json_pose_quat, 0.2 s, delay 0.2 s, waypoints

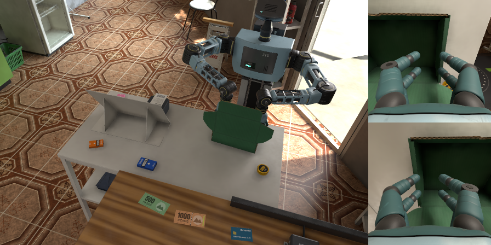R 474 -74 950, 0 -1 -100, -4 100 -1, 35, tips 18 -26 131, 19 25 131, -19 26 131, -19 -26 131. L 467 110 952, -1 0 -100, -4 100 0, 36, tips 18 26 131, 19 -26 131, -19 -26 131, -19 25 131. Base. Camera 1630 185 2022, -67 -28 -68, -41 91 2
{"right": {"position": [0.474, -0.074, 0.950], "rotation": [0.002, 0.020, -1.000, 0.003], "gripper": 0.035, "thumb": [0.018, -0.026, 0.131], "index": [0.019, 0.025, 0.131], "middle": [-0.019, 0.026, 0.131], "ring": [-0.019, -0.026, 0.131]}, "left": {"position": [0.467, 0.110, 0.952], "rotation": [0.003, 0.021, -1.000, 0.001], "gripper": 0.036, "thumb": [0.018, 0.026, 0.131], "index": [0.019, -0.026, 0.131], "middle": [-0.019, -0.026, 0.131], "ring": [-0.019, 0.025, 0.131]}, "base": [0.000, 0.000, 0.000]}

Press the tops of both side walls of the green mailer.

{"right": {"position": [0.473, -0.074, 0.930], "rotation": [-0.002, 0.024, -1.000, 0.005], "gripper": 0.034, "middle": [-0.019, 0.025, 0.131]}, "left": {"position": [0.466, 0.110, 0.931], "rotation": [-0.002, 0.025, -1.000, 0.000], "ring": [-0.019, 0.026, 0.131]}}
